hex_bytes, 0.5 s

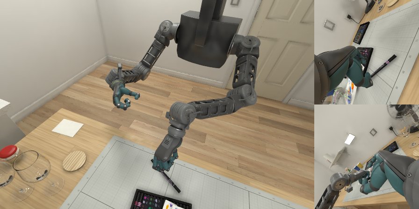R -78 432 479, 87 10 -48, -48 -3 -88, 26, tips 16 18 107, 17 75 108, 6 44 74, -10 40 66. L 61 577 278, 23 94 -27, 76 1 65, 20, tips 17 -23 106, 17 -71 108, 6 -44 74, -10 -40 66. Base. Camera 653, 2 67 74, 100 -3 0

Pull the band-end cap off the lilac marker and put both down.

6087EF834800800800BA78008008008008008008008008008008008008B48029DB800800800CC3800800800800800800800800800800800800800800800
